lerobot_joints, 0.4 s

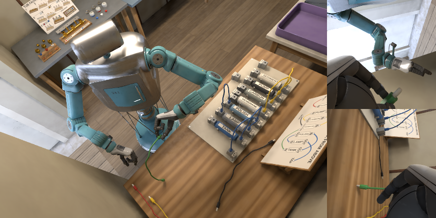R joints 37 23 -47 110 38 -56 -41, 498 -14 141, 59 7 -80, 7 99 13, 17, tips 15 24 124, 15 70 125, 6 43 74. L joints 39 55 -8 119 109 -72 -98, 445 200 359, 72 -45 -53, 53 85 -1, 3, tips 16 -33 124, 16 -58 125, 6 -45 63. Torso joints 358. Base. Camera 751 349 1147, -48 -13 -87, 9 98 -20
{"right_j1.pos": 37.4, "right_j2.pos": 23.4, "right_j3.pos": -46.7, "right_j4.pos": 109.7, "right_j5.pos": 38.1, "right_j6.pos": -56.3, "right_j7.pos": -40.5, "right_grip.pos": 18, "right_thumb_x.pos": 15.0, "right_thumb_y.pos": 24.1, "right_thumb_z.pos": 124.3, "right_index_x.pos": 15.5, "right_index_y.pos": 69.9, "right_index_z.pos": 125.1, "right_middle_x.pos": 6.0, "right_middle_y.pos": 43.1, "right_middle_z.pos": 74.2, "left_j1.pos": 38.9, "left_j2.pos": 54.5, "left_j3.pos": -8.3, "left_j4.pos": 119.1, "left_j5.pos": 109.4, "left_j6.pos": -72.4, "left_j7.pos": -98.0, "left_grip.pos": 3, "left_thumb_x.pos": 15.9, "left_thumb_y.pos": -33.4, "left_thumb_z.pos": 124.1, "left_index_x.pos": 16.5, "left_index_y.pos": -58.4, "left_index_z.pos": 125.3, "left_middle_x.pos": 6.4, "left_middle_y.pos": -44.8, "left_middle_z.pos": 63.1, "t1.pos": 358.1, "forward.pos": 0.0, "left.pos": 0.0, "turn_left.pos": 0.0}

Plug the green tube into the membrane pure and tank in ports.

{"right_j1.pos": 35.3, "right_j2.pos": 17.3, "right_j3.pos": -48.9, "right_j4.pos": 97.6, "right_j5.pos": 34.0, "right_j6.pos": -44.8, "right_j7.pos": -43.4, "right_grip.pos": 18, "right_thumb_x.pos": 15.6, "right_thumb_y.pos": 23.2, "right_thumb_z.pos": 124.7, "right_index_x.pos": 15.4, "right_index_y.pos": 69.3, "right_index_z.pos": 125.1, "right_middle_x.pos": 5.9, "right_middle_y.pos": 43.3, "right_middle_z.pos": 74.5, "left_j1.pos": 36.6, "left_j2.pos": 51.0, "left_j3.pos": -12.0, "left_j4.pos": 116.5, "left_j5.pos": 104.6, "left_j6.pos": -70.6, "left_j7.pos": -102.5, "left_grip.pos": 0, "left_thumb_x.pos": 18.5, "left_thumb_y.pos": -49.4, "left_thumb_z.pos": 119.0, "left_index_x.pos": 18.6, "left_index_y.pos": -43.1, "left_index_z.pos": 119.5, "left_middle_x.pos": 6.4, "left_middle_y.pos": -44.8, "left_middle_z.pos": 63.1, "t1.pos": 358.0, "forward.pos": 0.0, "left.pos": 0.0, "turn_left.pos": 0.0}
